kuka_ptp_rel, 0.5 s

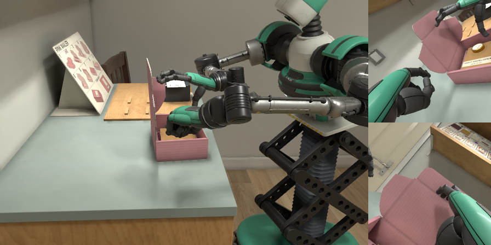R joints 83 18 -82 111 -10 -88 81, 581 70 995, 74 4 -67, 67 5 74, 96, tips 15 -36 106, 21 130 107, 4 131 108, -12 131 105, -31 125 83. L joints 96 60 -78 65 137 -65 -66, 637 308 971, 18 -33 -93, -46 81 -38, 0, tips 32 -78 95, 29 -110 121, 6 -40 64, -10 -38 58, -22 -38 55. Torso joints 186. Base. Camera 882 1095 1347, -28 -89 -36, -95 30 1

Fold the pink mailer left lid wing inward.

R: PTP_REL {A1 -4.30, A2 -1.12, A3 -7.05, A4 -8.97, A5 -15.48, A6 4.48, A7 10.29}
L: PTP_REL {A1 0.17, A2 -11.70, A3 0.89, A4 -10.81, A5 -2.50, A6 1.05, A7 0.05}
SET_torso({t1 -0.9})
